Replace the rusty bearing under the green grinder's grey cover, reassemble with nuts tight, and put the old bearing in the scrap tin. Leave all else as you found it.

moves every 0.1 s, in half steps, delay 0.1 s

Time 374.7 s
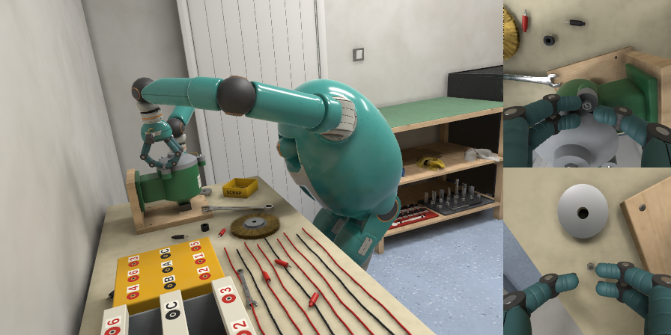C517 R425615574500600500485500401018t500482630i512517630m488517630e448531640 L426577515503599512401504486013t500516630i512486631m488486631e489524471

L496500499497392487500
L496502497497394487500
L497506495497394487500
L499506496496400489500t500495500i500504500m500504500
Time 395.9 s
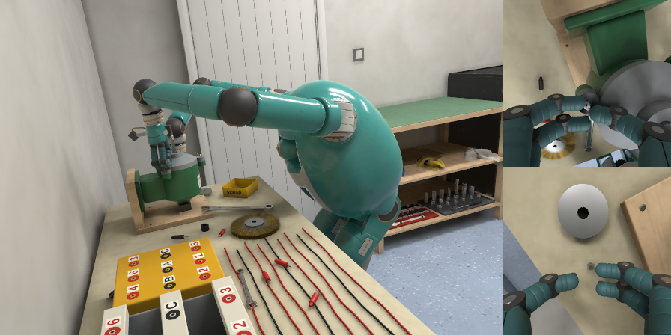C517 R425615574500600500485500401018t500482630i512517630m488517630e448531640 L428577514503599513506487599000t500511630i512490631m488499626e489531467

L499504496502586511500t500487491
L497504493503604513500i500514493
L497504495503608513500
L495504497503610513500
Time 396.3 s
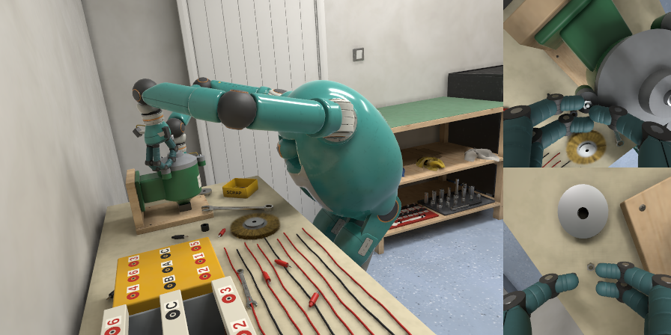C517 R425615574500600500485500401018t500482630i512517630m488517630e448531640 L428577513504599513563488577000t500510630i512489631m488500626e488534467

L492504498503610513500e495506503
L493504496503608515500
L495504497503600513500t500490494i500512494m500502499
L495504497503564507500t500496498i500505498m500501500
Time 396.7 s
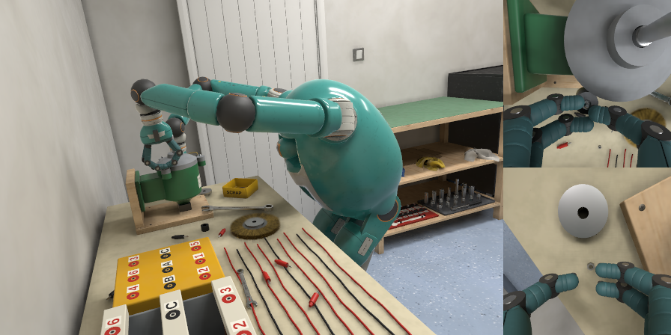C517 R425615574500600500485500401018t500482630i512517630m488517630e448531640 L427577513503599512598495518000t500510630i512489632m488500626e488535468

Lt500501500i500499499m500499500
L497504495500504502500t500502500i500498500m500498500
Lt500504500i500496500m500496500
L499502496t500505500i500495500m500495500
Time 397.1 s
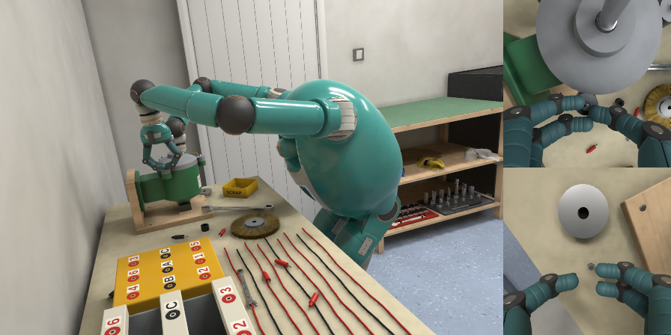C517 R425615574500600500485500401018t500482630i512517630m488517630e448531640 L426578513503599512599498489000t500511629i512488632m488499626e487536468

Lt500506500i500494499m500490502
Lt500506500m500490503
Li500496499m500492503
Lt500501501i500499500m500495503
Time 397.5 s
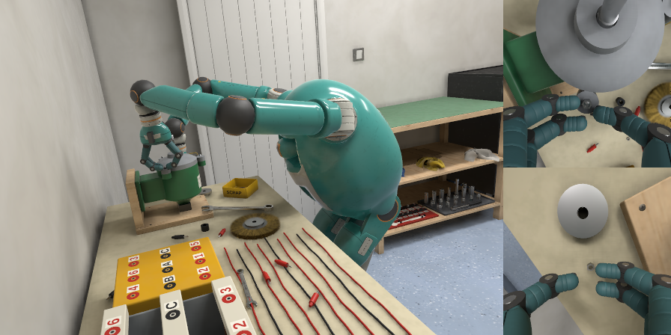C517 R425615574500600500485500401018t500482630i512517630m488517630e448531640 L426578512503599512599498489013t500517629i512483631m488490628e487536468

Lt500498500i500501500
Li500503500m500498501
Li500503500
Lt500499500
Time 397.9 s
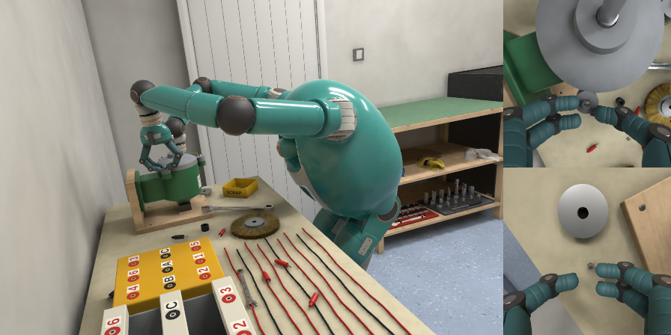C517 R425615574500600500485500401018t500482630i512517630m488517630e448531640 L426578512503599512599498489013t500516629i512485630m488486631e487536468

hold
hold
L502498500499456494500
L504496501497412487500
L505496503497396487500
